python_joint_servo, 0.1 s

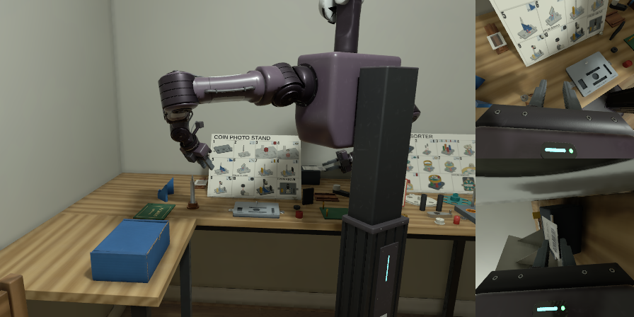R joints 39 66 -84 55 13 63 154, 524 -421 883, 53 78 -34, -19 -28 -94, 19. L joints 44 86 -60 108 -46 23 47, 453 284 985, 25 -62 -74, -93 -37 0, 30. Torso joints 799. Base. Camera -726 832 1304, 84 -49 -22, -50 -87 1
right.servo_j([0.680, 1.159, -1.464, 0.964, 0.231, 1.094, 2.682])
right.gripper.move(0.019)
left.servo_j([0.762, 1.500, -1.041, 1.892, -0.808, 0.399, 0.812])
left.gripper.move(0.030)
torso.move(0.799)
base.move(0.000, 0.000, 0.000)

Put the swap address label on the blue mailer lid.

right.servo_j([0.683, 1.159, -1.465, 0.963, 0.229, 1.095, 2.682])
right.gripper.move(0.000)
left.servo_j([0.762, 1.499, -1.041, 1.891, -0.809, 0.398, 0.812])
